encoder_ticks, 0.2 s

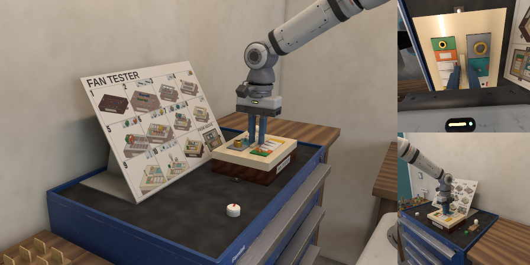R joints -1 9 114 1 57 -94, 489 11 79, 0 1 -100, 100 9 0, 16. Torso joints 476. Camera 48 828 389, 59 -75 -30, -78 -62 1
2034,2152,3350,2054,2693,975,16,476

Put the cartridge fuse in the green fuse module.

2037,2146,3340,2054,2709,971,16,476
